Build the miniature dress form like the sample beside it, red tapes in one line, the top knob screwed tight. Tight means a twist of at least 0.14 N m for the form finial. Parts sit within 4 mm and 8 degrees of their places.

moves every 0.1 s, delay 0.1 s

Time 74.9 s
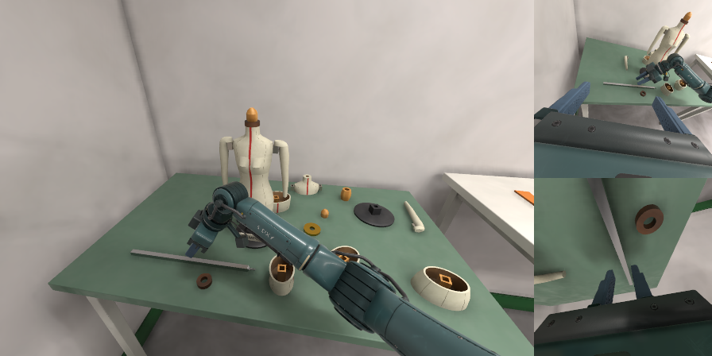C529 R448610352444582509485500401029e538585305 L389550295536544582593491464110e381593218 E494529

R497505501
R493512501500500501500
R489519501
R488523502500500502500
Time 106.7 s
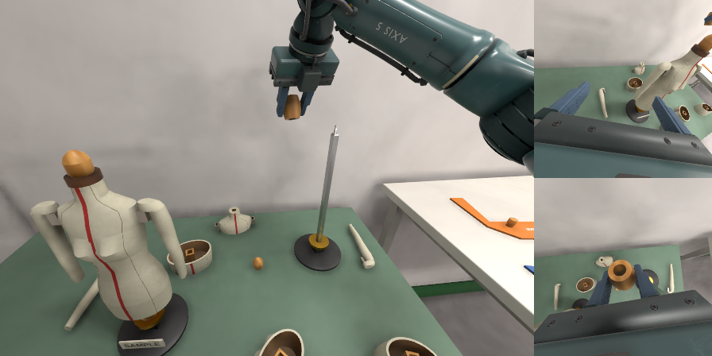C529 R511522370482586548595503531039e574514309 L389550295536544582593491464110e381593218 E494529

R521473488499464513500
R524484489503464513500
R526493490507464513500
R527501491512466513500
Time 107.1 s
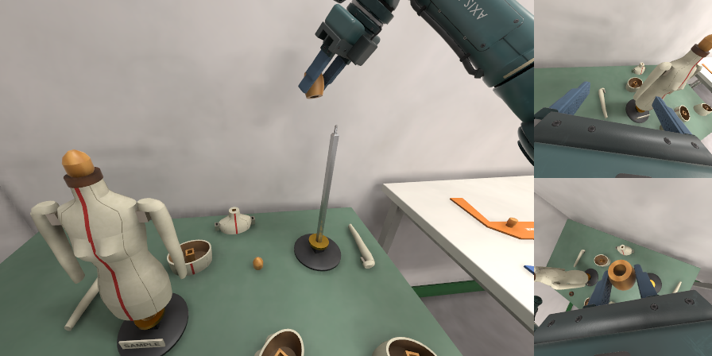C529 R519512365450580532570516569039e585518307 L389550295536544582593491464110e381593218 E494529

R528508493515468513500
R526514495516471512500
R520518496516476510500
R509518498511485507500
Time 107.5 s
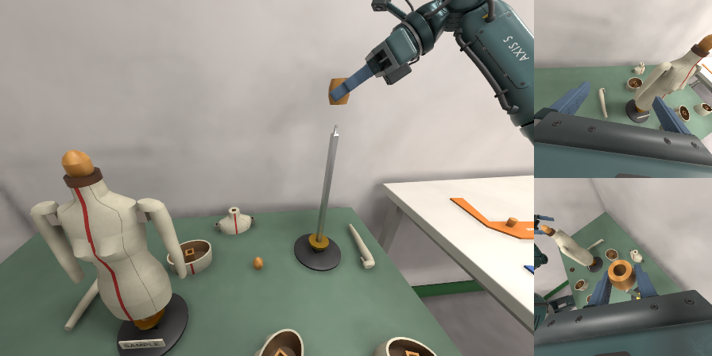C529 R531514362425564517529509595039e597531305 L389550295536544582593491464110e381593218 E494529

R499515500505493503500
R496509501
R497503500501499500500
hold
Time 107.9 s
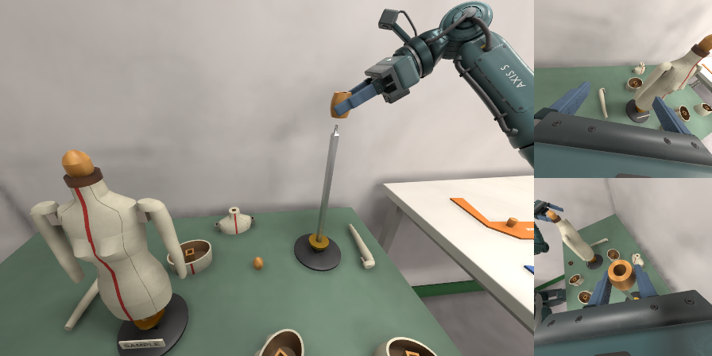C529 R532520362419557512515500599039e601538303 L389550295536544582593491464110e381593218 E494529

hold
R498501496
R496502492
R496502490501500500500
